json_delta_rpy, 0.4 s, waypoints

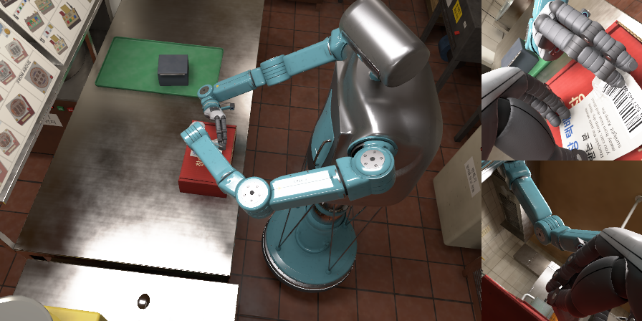R 447 -27 964, -26 86 -44, -13 42 90, 0, tips 14 42 124, 21 52 125, 4 53 126. L 533 -11 950, 8 1 -100, -15 99 -1, 41, tips 15 -18 125, 21 -74 125, 4 -75 125. Base. Camera 363 790 2115, 1 -54 -84, -100 -9 4

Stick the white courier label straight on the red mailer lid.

{"right": {"position": {"x": 1.2, "y": 0.3, "z": -0.5}, "rotation": {"roll": 0.0, "pitch": 0.1, "yaw": 0.0}, "grip": 0.07, "thumb": {"thumb_x": 0.7, "thumb_y": -8.3, "thumb_z": -0.1}, "index": {"index_x": 0.0, "index_y": 6.8, "index_z": -0.1}, "middle": {"middle_x": 0.0, "middle_y": 8.5, "middle_z": -0.2}}, "left": {"position": {"x": -0.1, "y": 2.7, "z": -9.8}, "rotation": {"roll": 0.4, "pitch": 0.1, "yaw": 0.1}, "grip": 0.39, "thumb": {"thumb_x": 1.3, "thumb_y": -5.2, "thumb_z": -0.9}, "index": {"index_x": 0.9, "index_y": -1.7, "index_z": 0.9}, "middle": {"middle_x": 0.0, "middle_y": -0.3, "middle_z": 0.2}}, "base": {"forward": -0.1, "left": -0.2, "turn_left": 0.0}}
